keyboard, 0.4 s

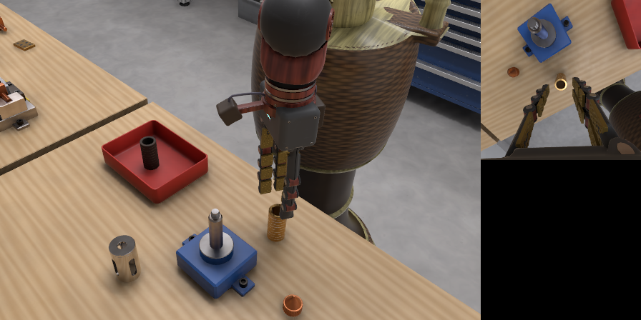R 66 494 491, 0 100 -1, -29 1 96, 48. Camera 591, 1 66 75, 100 -1 0

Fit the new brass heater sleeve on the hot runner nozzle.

> f31 s1
